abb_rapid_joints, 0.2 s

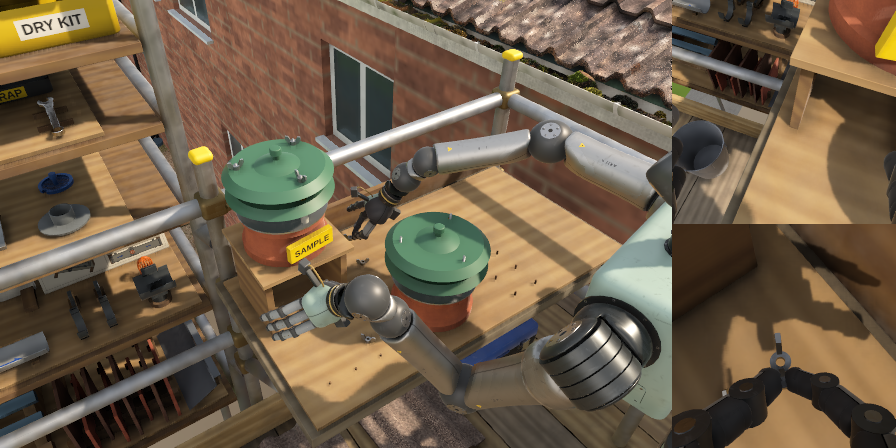R joints 99 5 -120 55 -35 14 -163, 783 34 86, 42 38 -83, 72 -69 5, 0, tips 0 -9 144, 23 89 140, 0 7 146, -23 89 140. L joints 30 -4 28 131 7 -109 59, 571 402 239, 77 7 -64, 9 -100 0, 126, tips 0 76 145, 23 -74 146, 0 -74 147, -23 -74 146. Torso joints 642. Base. Camera -40 822 1052, 58 -51 -63, -68 -74 -4
T_ROB_R: MoveAbsJ [98.7,5.1,-120.4,54.8,-34.9,14.2,-163.4], vmax, fine, tool0;
T_ROB_R: g_MoveTo 0.0;
T_ROB_R: Set_thumb [0.0,-9.4,144.5];
T_ROB_R: Set_index [23.0,89.0,139.7];
T_ROB_R: Set_middle [0.0,7.0,146.2];
T_ROB_R: Set_ring [-23.0,89.0,139.7];
T_ROB_L: MoveAbsJ [29.9,-4.0,27.6,130.9,7.4,-109.0,59.4], vmax, fine, tool0;
T_ROB_L: g_MoveTo 126.1;
T_ROB_L: Set_thumb [0.0,76.0,144.9];
T_ROB_L: Set_index [23.0,-73.7,146.5];
T_ROB_L: Set_middle [0.0,-73.8,146.6];
T_ROB_L: Set_ring [-23.0,-74.0,146.5];
Set_torso [642.0];
Set_base [0.0,0.0,0.0];

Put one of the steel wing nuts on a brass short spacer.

T_ROB_R: MoveAbsJ [104.8,10.1,-118.7,64.4,-37.5,14.2,-162.6], vmax, fine, tool0;
T_ROB_R: Set_thumb [0.0,-0.2,139.7];
T_ROB_R: Set_index [23.0,84.4,142.3];
T_ROB_R: Set_middle [0.0,-8.6,138.4];
T_ROB_R: Set_ring [-23.0,84.4,142.3];
T_ROB_L: Set_thumb [0.0,75.4,144.8];
T_ROB_L: Set_middle [0.0,-74.7,146.2];
T_ROB_L: Set_ring [-23.0,-73.7,146.5];
Set_base [-0.1,0.1,0.0];
